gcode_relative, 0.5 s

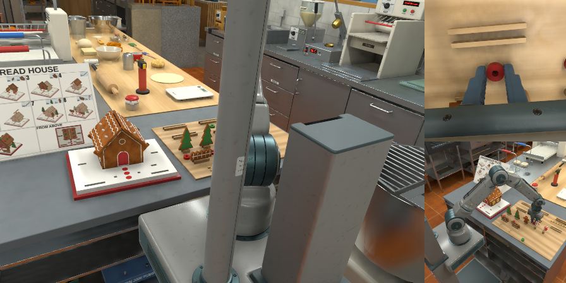R 552 -292 23, 1 0 -100, 1 -100 0, 23. Base. Camera -429 406 603, 75 -47 -46, -50 -86 8

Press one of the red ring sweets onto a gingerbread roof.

G91 G1 X0.1 Y4.0 Z24.8 A0.5 B-0.1 C0.0 S16.3
